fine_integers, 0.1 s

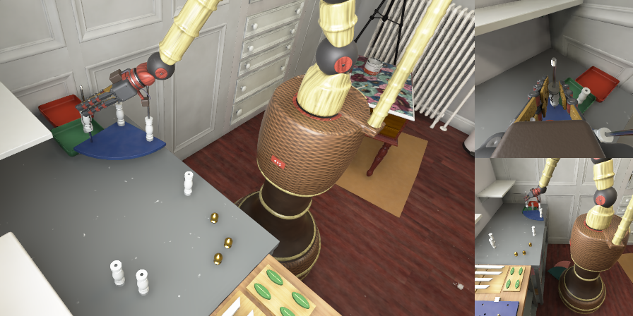R 632 -491 956, 66 -52 -54, -63 -78 -3, 23. Base. Camera 994 368 1628, -59 -41 -70, -67 73 14
63186,-49069,95609,23746,-8557,13085,2270,0,0,0

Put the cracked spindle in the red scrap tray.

62365,-54673,93631,23198,-9061,12771,0,4,6,4
